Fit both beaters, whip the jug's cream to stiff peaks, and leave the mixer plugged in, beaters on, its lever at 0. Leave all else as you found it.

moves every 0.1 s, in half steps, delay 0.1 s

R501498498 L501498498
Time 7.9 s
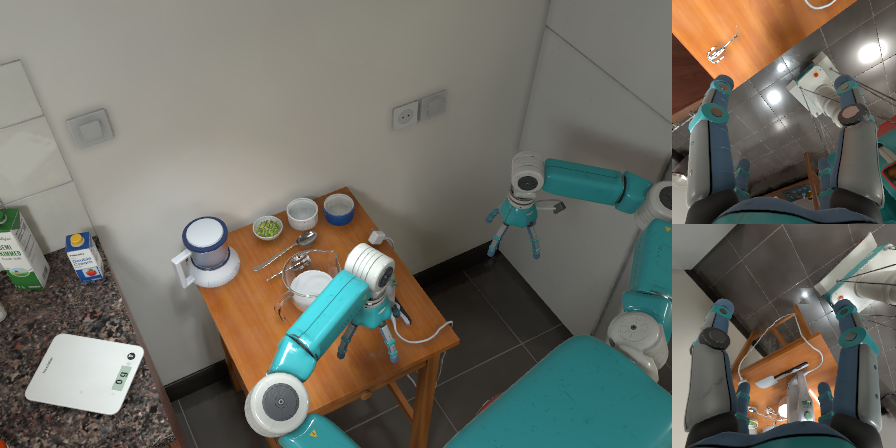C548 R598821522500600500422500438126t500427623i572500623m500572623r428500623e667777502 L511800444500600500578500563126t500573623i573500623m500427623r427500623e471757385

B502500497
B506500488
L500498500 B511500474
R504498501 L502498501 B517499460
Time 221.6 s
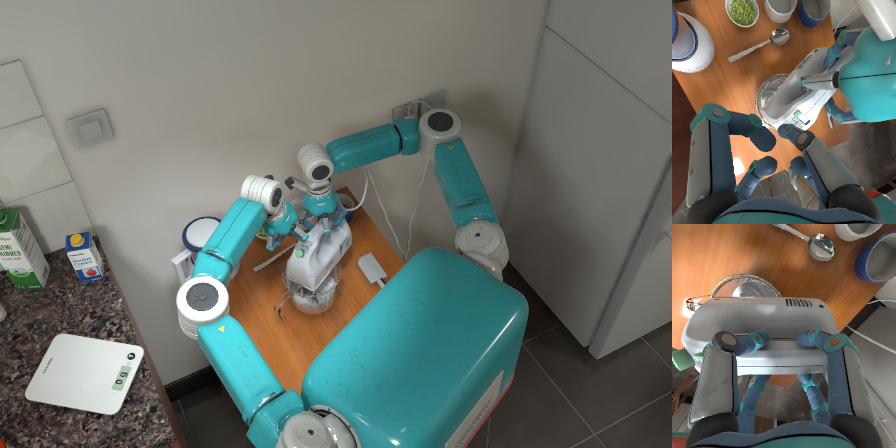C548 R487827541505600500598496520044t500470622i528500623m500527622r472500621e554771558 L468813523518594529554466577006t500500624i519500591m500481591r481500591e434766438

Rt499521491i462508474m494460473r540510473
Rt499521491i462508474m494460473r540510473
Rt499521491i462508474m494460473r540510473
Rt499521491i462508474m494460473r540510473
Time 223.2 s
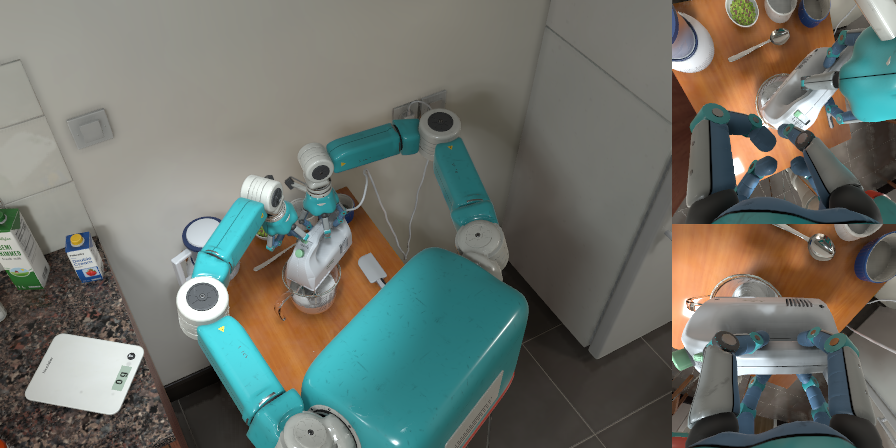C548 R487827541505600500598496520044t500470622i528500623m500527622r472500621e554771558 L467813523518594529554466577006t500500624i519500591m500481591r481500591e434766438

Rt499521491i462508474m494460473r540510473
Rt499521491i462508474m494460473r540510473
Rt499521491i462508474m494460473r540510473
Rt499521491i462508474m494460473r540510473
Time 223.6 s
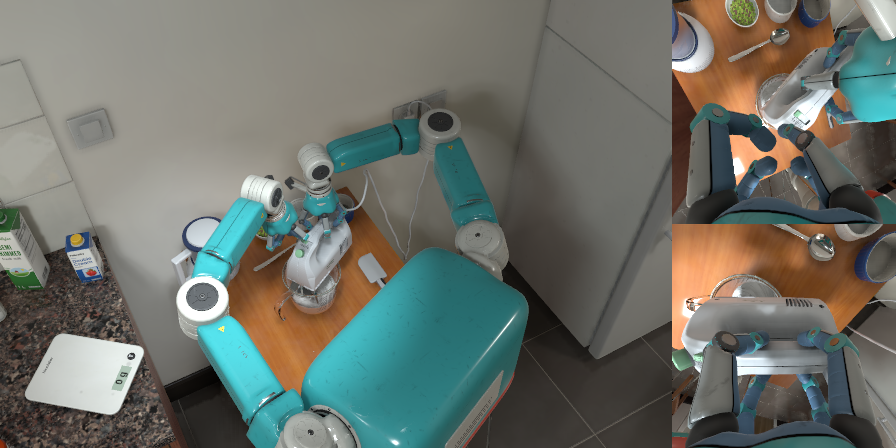C548 R487827541505600500598496520044t500470622i528500623m500527622r472500621e554771558 L468813523518594529554466577006t500500624i519500591m500481591r481500591e434766438

Rt499521491i462508474m494460473r540510473
Rt499521491i462508474m494460473r540510473
Rt499521491i462508474m494460473r540510473
Rt499521491i462508474m494460473r540510473
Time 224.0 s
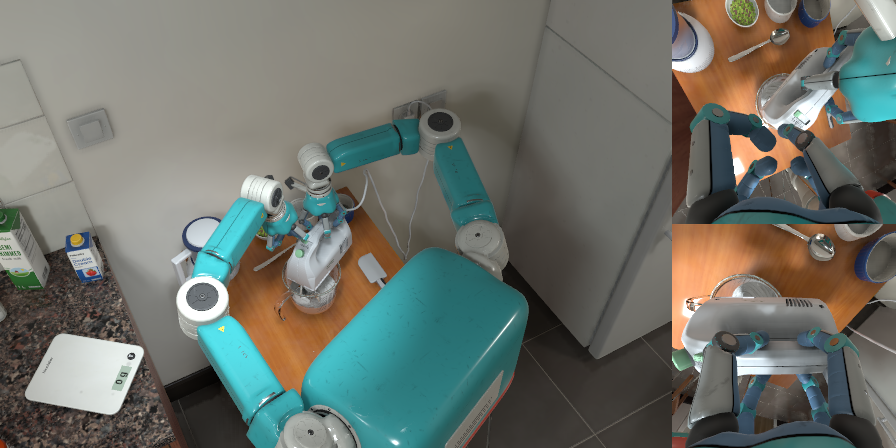C548 R487827541505600500598496520044t500470622i528500623m500527622r472500621e554771558 L468813523518594529554466577006t500500624i519500591m500481591r481500591e434766438

Rt499521491i462508474m494460473r540510473
Rt499521491i462508474m494460473r540510473
Rt499521491i462508474m494460473r540510473
Rt499521491i462508474m494460473r540510473
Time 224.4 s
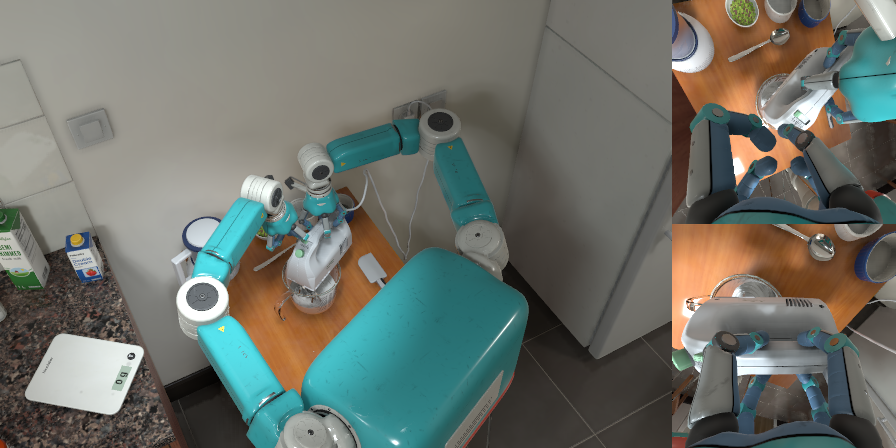C548 R487827541505600500598496520044t500470622i528500623m500527622r472500621e554771558 L467813523518594529554466577006t500500624i519500591m500481591r481500591e434766438

Rt499521491i462508474m494460473r539510473
Rt499521491i462508474m494460473r540510473
Rt499521491i462508474m494460473r540510473
Rt499521491i462508474m494460473r540510473
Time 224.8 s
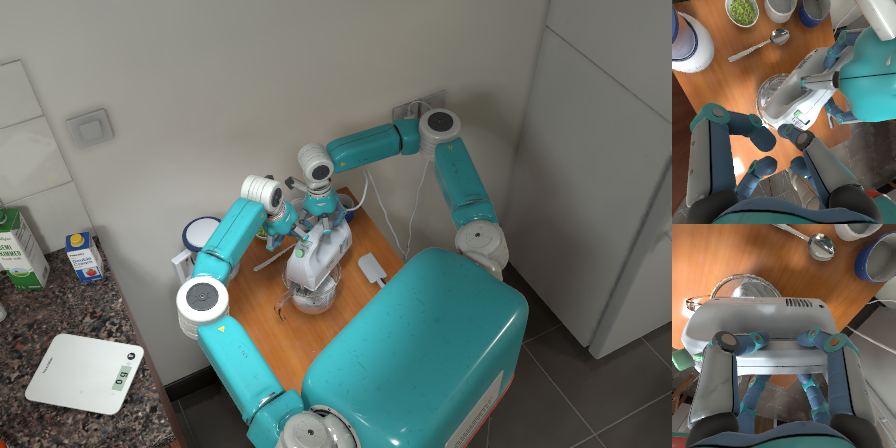C548 R487827541505600500598495520044t500470622i528500623m500527622r472500621e554771558 L467813523518594529554466577006t500500624i519500591m500481591r481500591e434766438

Rt499521491i462508474m494460473r540510473
Rt499521491i462508474m494460473r539510473
Rt499521491i462508474m494460473r539510473
Rt499521491i462508474m494460473r540510473
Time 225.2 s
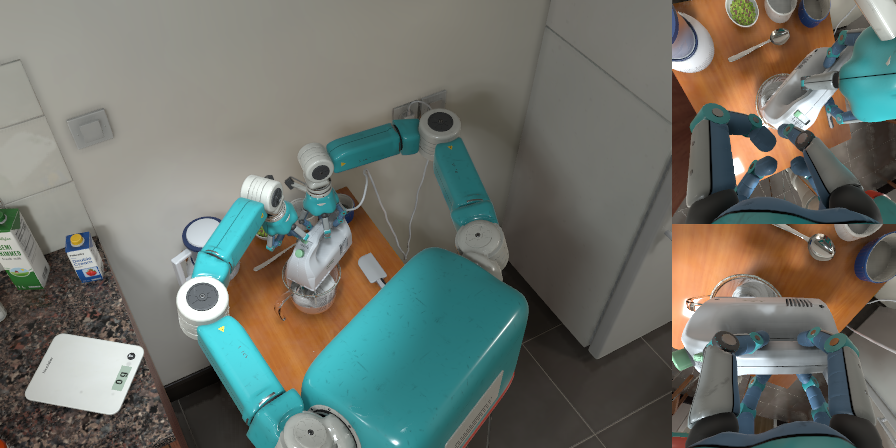C548 R487827541505600500598496520044t500470622i528500623m500527622r472500621e554771558 L468813523518594529554466577006t500500624i519500591m500481591r481500591e434766438

Rt499521491i462508474m494460473r539510473
Rt499521491i462508474m494460473r539510473
Rt499521491i462508474m494460473r539510473
Rt499521491i462508474m494460473r539510473
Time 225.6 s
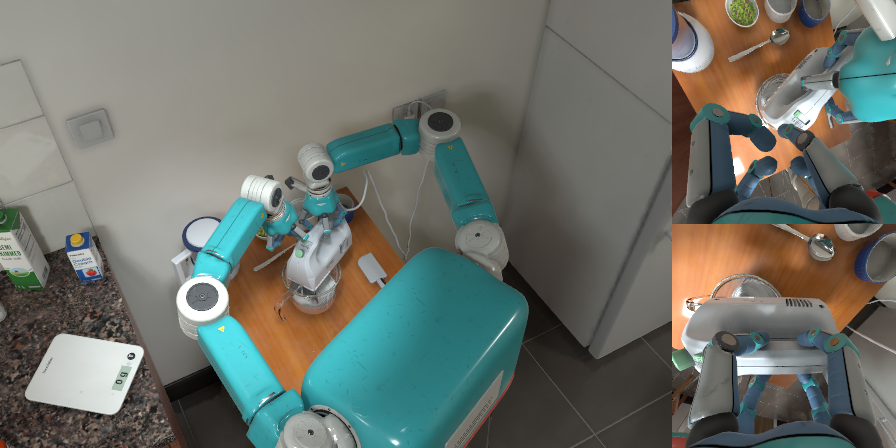C548 R487827541505600500598496520044t500470622i528500623m500527622r472500621e554771558 L467813523518594529554466577006t500500624i519500591m500481591r481500591e434766438

Rt499521491i462508473m494460473r539510473
Rt499521491i462508474m494460473r539510473
Rt499521491i462508474m494460473r540510473
Rt499521491i462508474m494460473r539510473
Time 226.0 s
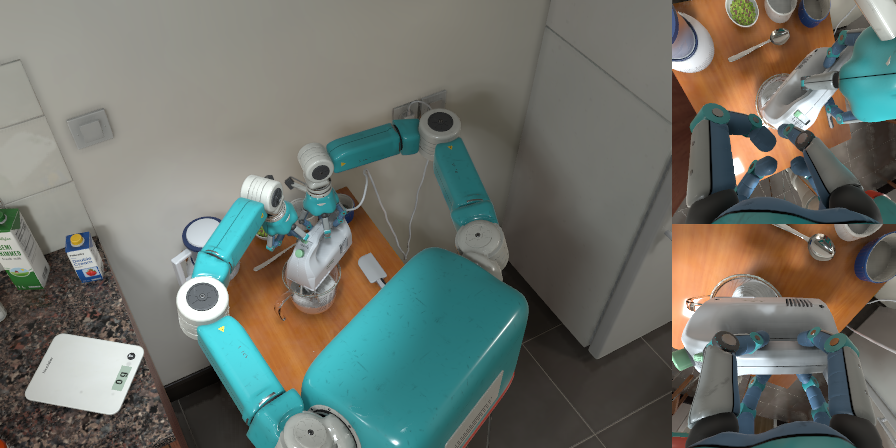C548 R487827541505600500598496520044t500470622i528500623m500527622r472500621e554771558 L468813523518594529554466577006t500500624i519500591m500481591r481500591e434766438

Rt499521491i462508474m494460473r539510473
Rt499521491i462508473m494460473r539510473
Rt499521491i462508473m494460473r539510473
Rt499521491i462508473m494460473r539510473
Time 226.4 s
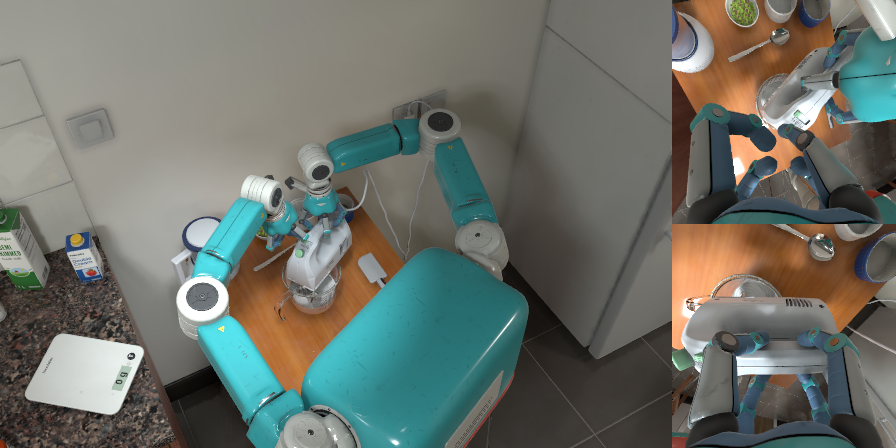C548 R487827541505600500598496520044t500470622i528500623m500527622r472500621e554771558 L467813523518594529554466577006t500500624i519500591m500481591r481500591e434766438

Rt499521491i462508474m494460473r539510473
Rt499521491i462508474m494460473r539510473
Rt499521491i462508473m494460473r539510473
Rt499521491i462508473m494460473r539510473
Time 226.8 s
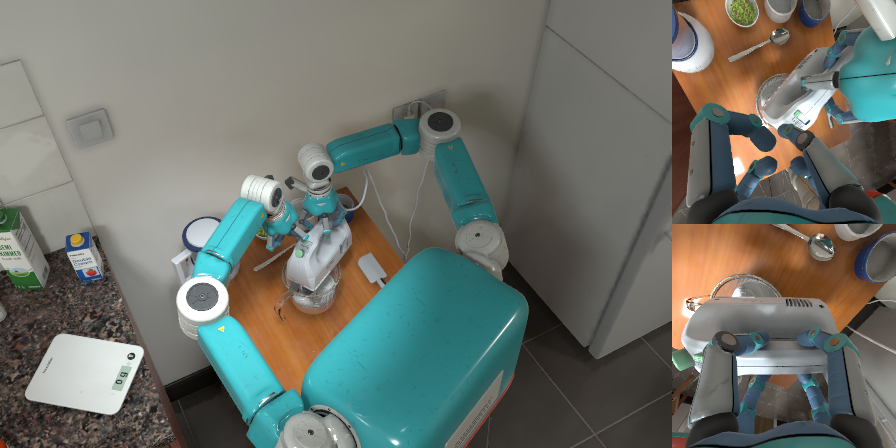C548 R487827541505600500598496520044t500470622i528500623m500527622r472500621e554771558 L467813523518594529554466577006t500500624i519500591m500481591r481500591e434766438

Rt499521491i462508473m494460473r539510473
Rt499521491i462508473m494460473r539510473
Rt499521491i462508473m494460473r539510473
Rt499521491i462508473m494460473r539510473
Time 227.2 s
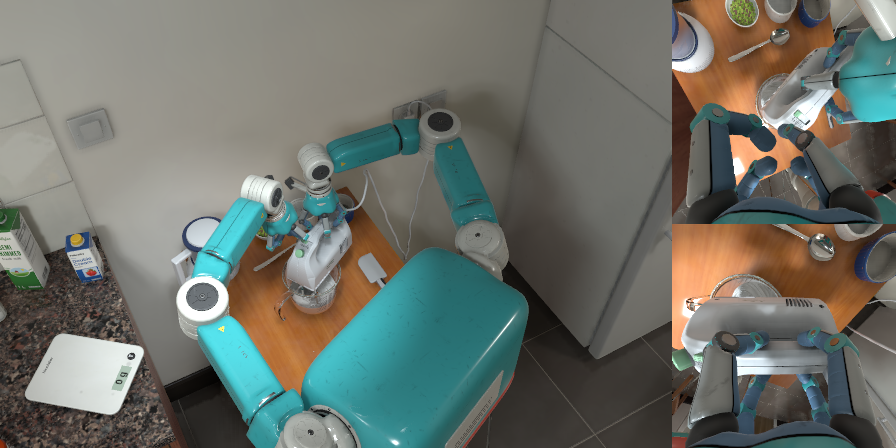C548 R487827541505600500598495520044t500470622i528500623m500527622r472500621e554771558 L467813523518594529554466577006t500500624i519500591m500481591r481500591e434766438

Rt499521491i462508474m494460473r539510473
Rt499521491i462508473m494460473r539510473
Rt499521491i462508473m494460473r539510473
Rt499521491i462508473m494460473r539510473
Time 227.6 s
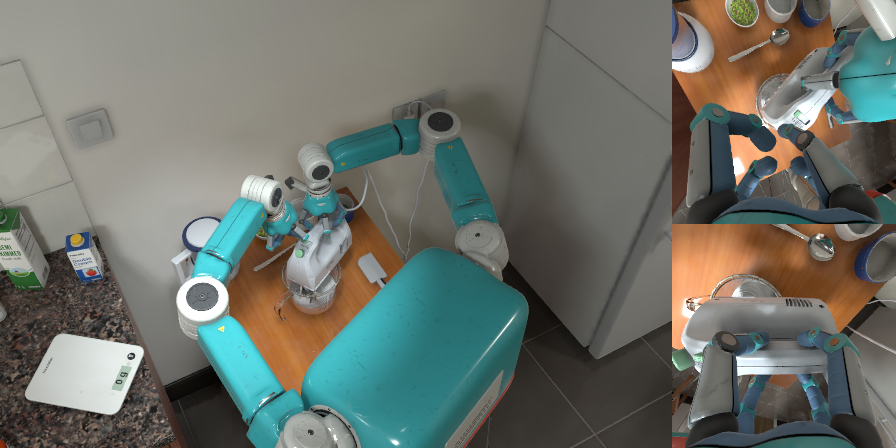C548 R487827541505600500598496520044t500470622i528500623m500527622r472500621e554771558 L468813523518594529554466577006t500500624i519500591m500481591r481500591e434766438

Rt499521491i462508473m494460473r539510473
Rt499521491i462508473m494460473r539510473
Rt499521491i462508473m494460473r539510473
Rt499521491i462508473m494460473r539510473
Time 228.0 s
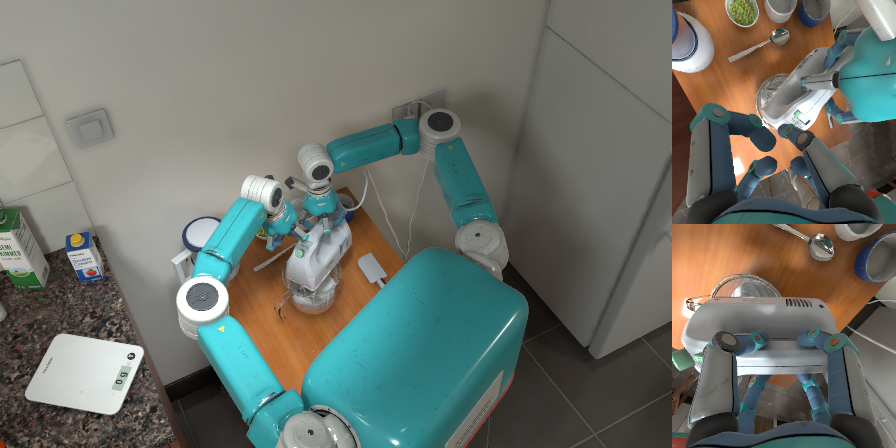C548 R487827541505600500598496520044t500470622i528500623m500527622r472500621e554771558 L467813523518594529554466577006t500500624i519500591m500481591r481500591e434766438

Rt499521491i462508473m494460473r539510473
Rt499521491i462508473m494460473r539510473
Rt499521491i462508473m494460473r539510473
Rt499521491i462508473m494460473r539510473
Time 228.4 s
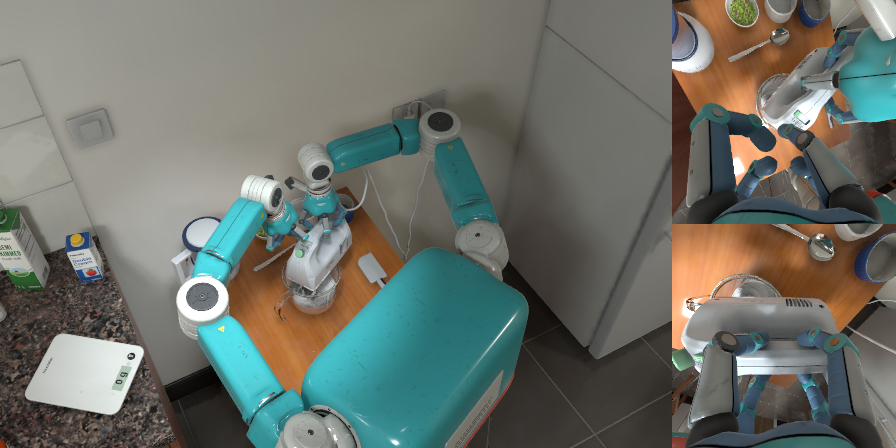C548 R487827541505600500598496520044t500470622i528500623m500527622r472500621e554771558 L467813523518594529554466577006t500500624i519500591m500481591r481500591e434766438

Rt499521491i462508473m494460473r539510473
Rt499521491i462508473m494460473r539510473
Rt499521491i462508473m494460473r539510473
Rt499521491i462508473m494460473r539510473
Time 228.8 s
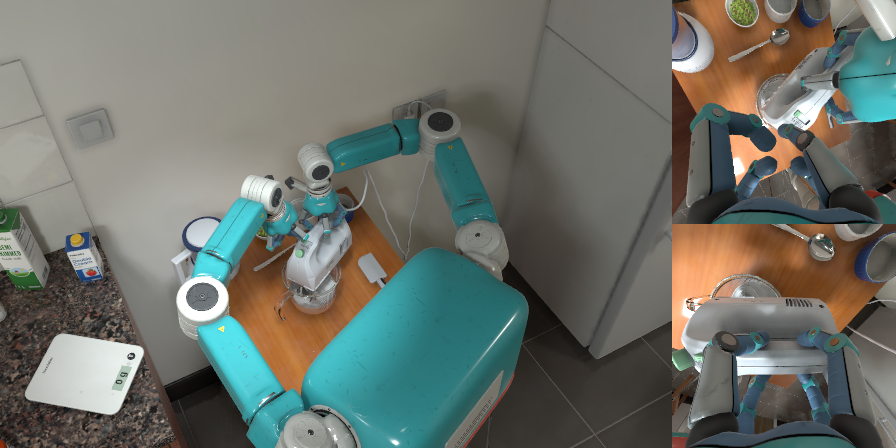C548 R487827541505600500598496520044t500470622i528500623m500527622r472500621e554771558 L467813523518594529554466577006t500500624i519500591m500481591r481500591e434766438

Rt499521491i462508473m494460473r539510473
Rt499521491i462508473m494460473r539510473
Rt499521491i462508473m494460473r539510473
Rt499521491i462508473m494460473r539510473
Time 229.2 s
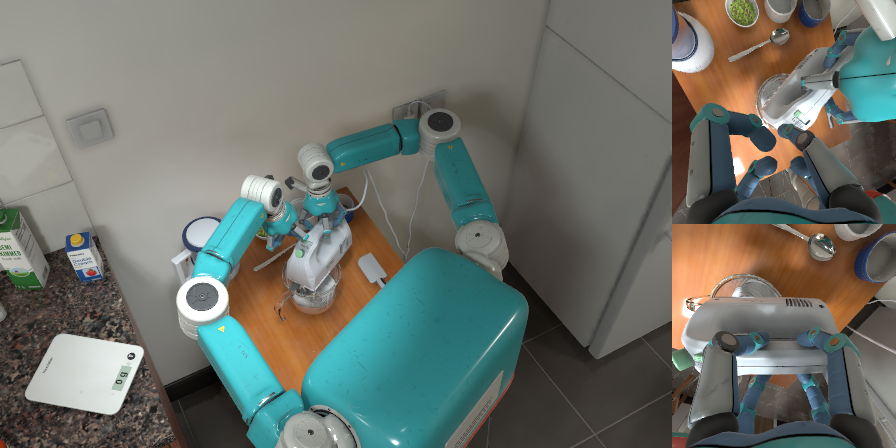C548 R487827541505600500598495520044t500470622i528500623m500527622r472500621e554771558 L467813523518594529554466577006t500500624i519500591m500481591r481500591e434766438

Rt499521491i462508473m494460473r539510473
Rt499521491i462508473m494460473r539510473
Rt499521491i462508473m494460473r539510473
Rt499521491i462508473m494460473r539510473
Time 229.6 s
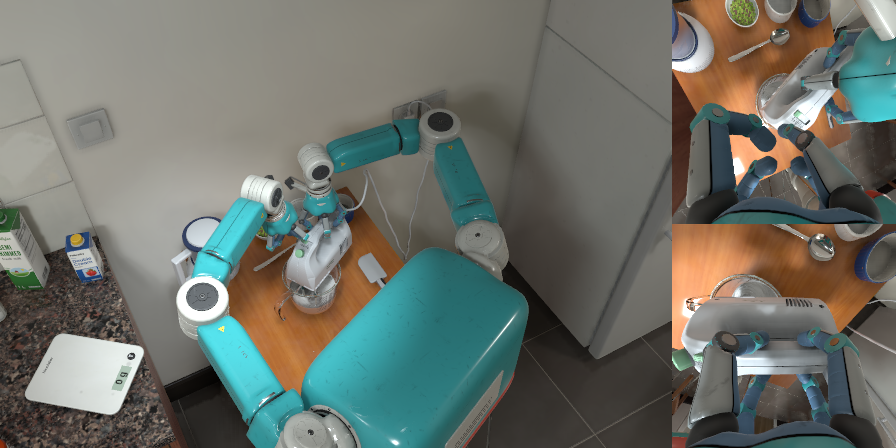C548 R487827541505600500598495520044t500470622i528500623m500527622r472500621e554771558 L467813523518594529554466577006t500500624i519500591m500481591r481500591e434766438

Rt499521491i462508473m494460473r539510473
Rt499521491i462508473m494460473r539510473
Rt499521491i462508473m494460473r539510473
Rt499521491i462508473m494460473r539510473
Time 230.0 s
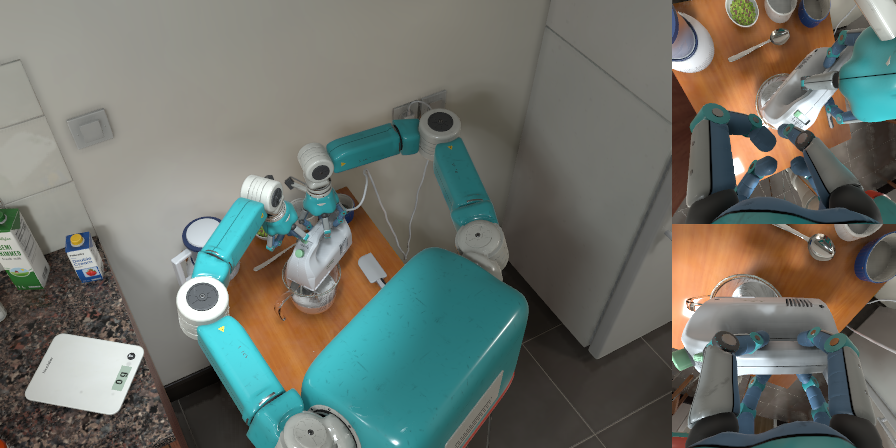C548 R487827541505600500598495520044t500470622i528500623m500527622r472500621e554771558 L467813523518594529554466577006t500500624i519500591m500481591r481500591e434766438

Rt499521491i462508473m494460473r539510473
Rt499521491i462508473m494460473r539510473
Rt499521491i462508473m494460473r539510473
Rt499521491i462508473m494460473r539510473
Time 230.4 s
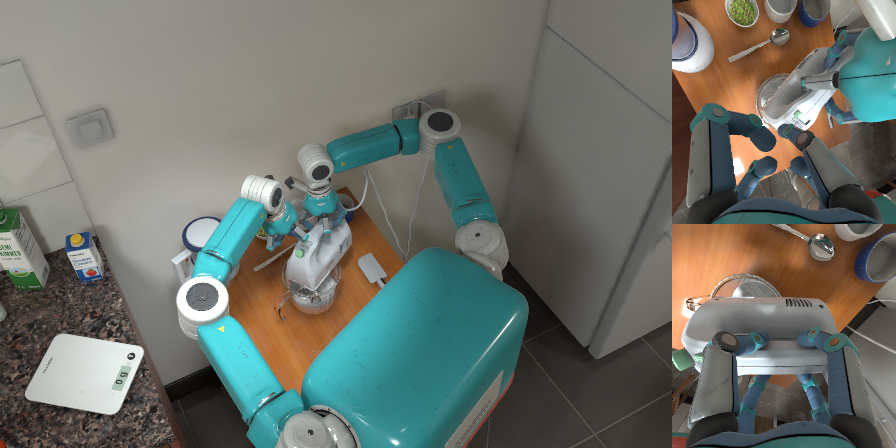C548 R487827541505600500598495520044t500470622i528500623m500527622r472500621e554771558 L467813523518594529554466577006t500500624i519500591m500481591r481500591e434766438

Rt499521491i462508473m494460473r539510473
Rt499521491i462508473m494460473r539510473
Rt499521491i462508473m494460473r539510473
Rt499521491i462508473m494460473r539510473
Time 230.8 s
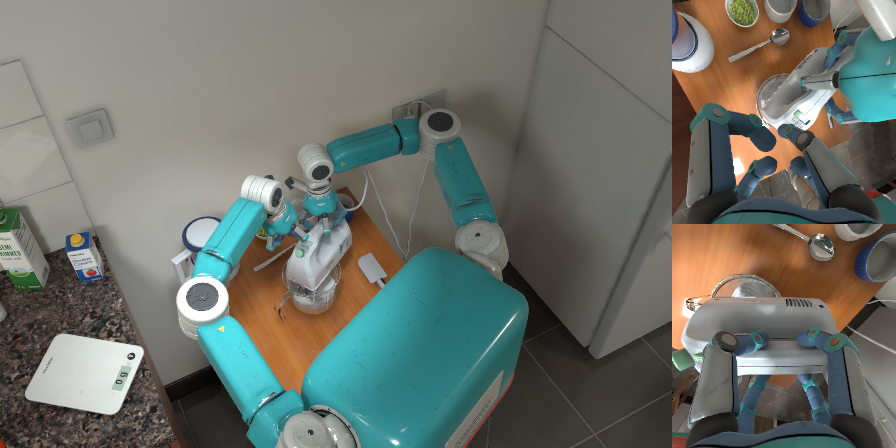C548 R487827541505600500598496520044t500470622i528500623m500527622r472500621e554771558 L468813523518594529554466577006t500500624i519500591m500481591r481500591e434766438

Rt499521491i462508473m494460473r539510473
Rt499521491i462508473m494460473r539510473
Rt499521491i462508473m494460473r539510473
Rt499521491i462508473m494460473r539510473
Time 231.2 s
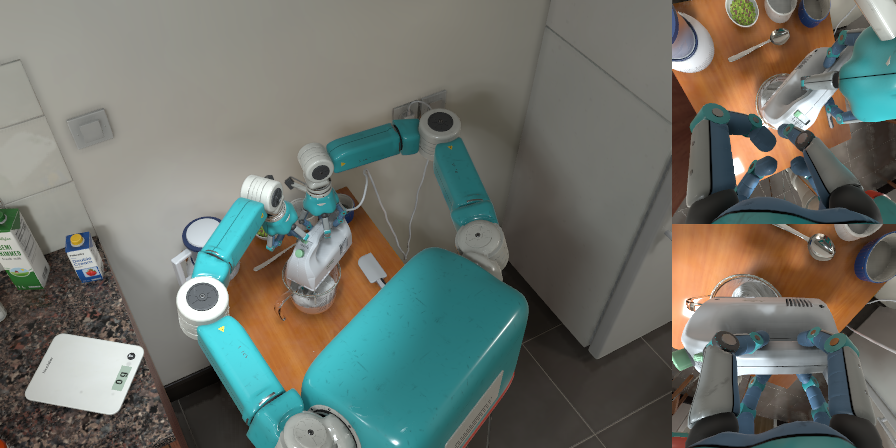C548 R487827541505600500598495520044t500470622i528500623m500527622r472500621e554771558 L467813523518594529554466577006t500500624i519500591m500481591r481500591e434766438

Rt499521491i462508473m494460473r539510473
Rt499521491i462508473m494460473r539510473
Rt499521491i463508473m493460473r539510473
Rt499521491i462508473m493460473r539510473
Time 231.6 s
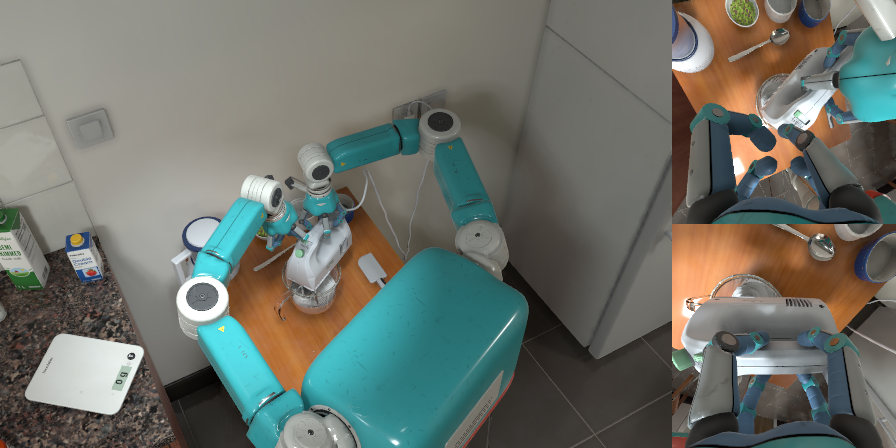C548 R487827541505600500598496520044t500470622i528500623m500527622r472500621e554771558 L467813523518594529554466577006t500500624i519500591m500481591r481500591e434766438

Rt499521491i462508474m493460473r539510473
Rt499521491i462508474m493460473r539510473
Rt499521491i462508474m493460473r539510473
Rt499521491i462508473m493460473r539510473 L502500501
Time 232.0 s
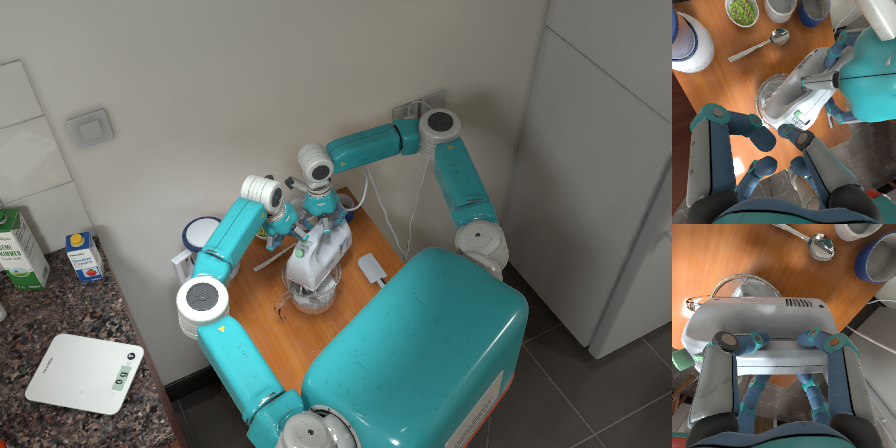C548 R487827541505600500598496520044t500470622i528500623m500527622r472500621e554771558 L467813523518594529554466577006t500500624i519500591m500481591r481500591e434766438

Rt499521491i462508473m493460473r539510473 L508506509500498500500
Rt499521491i462508474m493460473r539510473 L514514517
Rt499521491i463508474m493460473r539510473 L518522523499496497500
Rt499521491i462508474m493460473r539510473 L518530523
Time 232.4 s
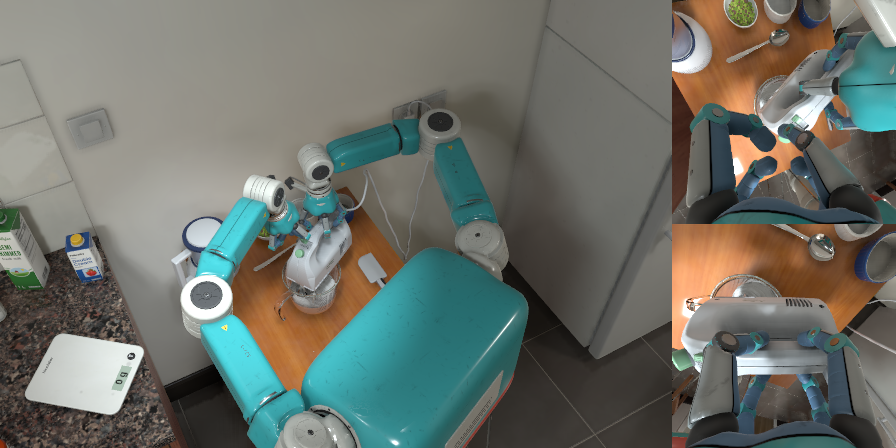C548 R487827541505600500598495520044t500470622i528500623m500527622r472500621e554771558 L469815525518594529554466577006t500500624i519500591m500481591r481500591e437767440

Rt499521491i462508474m493460473r539510473 L512528514501498498500
Rt499521491i462508474m493460473r539510473 L506522506
Rt499521491i462508474m493460473r539510473
Rt499521491i462508474m493460473r539510473
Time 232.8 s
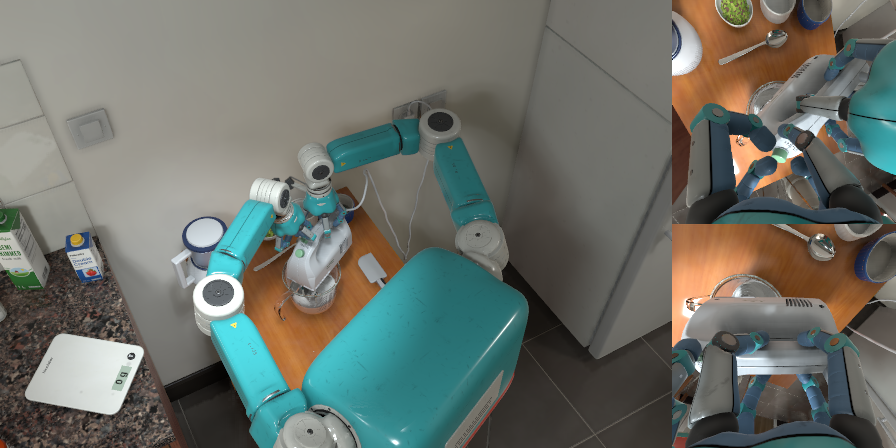C548 R487827541505600500598496520044t500470622i528500623m500527622r472500621e554771558 L471821528519594529552465578006t500500624i519500591m500481591r481500591e440771443

Rt499521491i462508474m493460473r539510473
Rt499521491i463508473m493460473r539510473 L501498498
Rt499521491i462508473m493460473r539510473
Rt499521491i463508474m493460473r539510473
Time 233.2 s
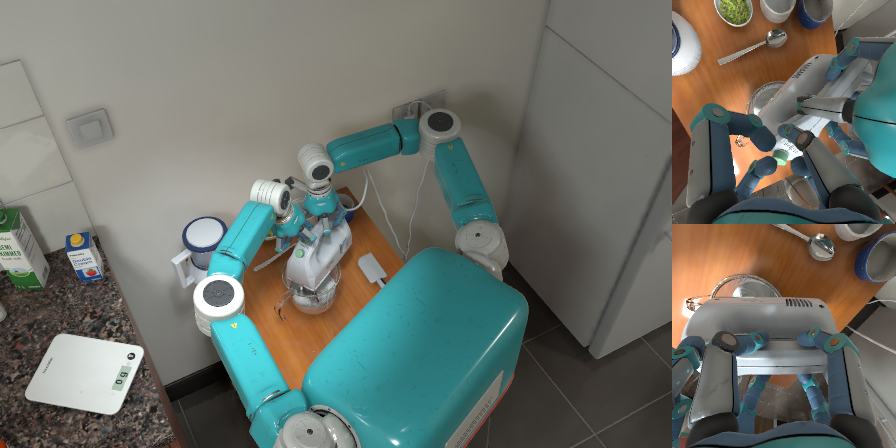C548 R487827541505600500598496520044t500470622i528500623m500527622r472500621e554771558 L471822529519594529552465578006t500500624i519500591m500481591r481500591e440771443

Rt499521491i463508474m493460473r539510473
Rt499521491i463508474m493460473r539510473
Rt499521491i463508474m493460473r539510473
Rt499521491i462508474m493460473r539510473
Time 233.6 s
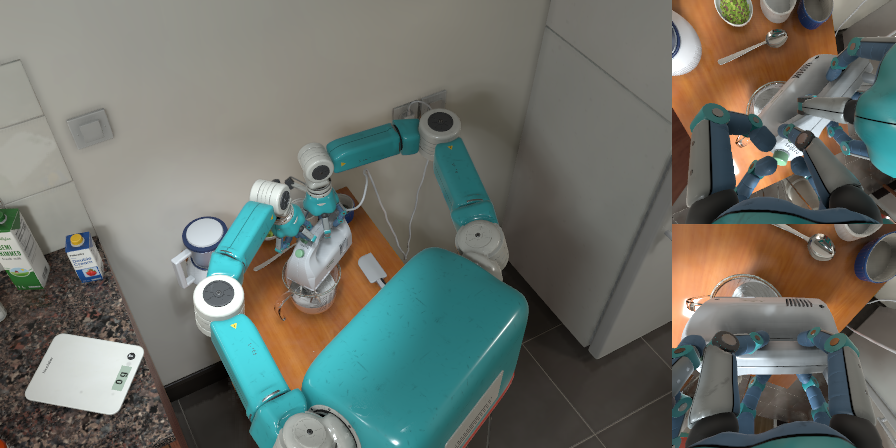C548 R487827541505600500598495520044t500470622i529500623m500527622r472500621e554771558 L471822529519594529552465578006t500500624i519500591m500481591r481500591e440772443

Rt499521491i463508474m493460473r539510473
Rt499521491i463508474m493460473r539510473
Rt499521491i463508474m493460473r539510473 L503498497
Rt499522491i463508474m493460473r539510473 L506500495
